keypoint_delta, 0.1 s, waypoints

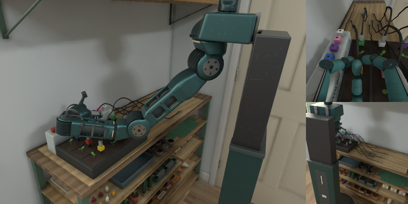R -261 488 903, 39 51 77, 62 47 -63, 17, tips 0 -16 152, 19 11 152, 11 -6 132. Base. Camera 1476, 1 41 91, 100 -3 0

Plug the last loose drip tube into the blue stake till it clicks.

R480483493503501498497497503t500501500i501500500m500500500 B500500500
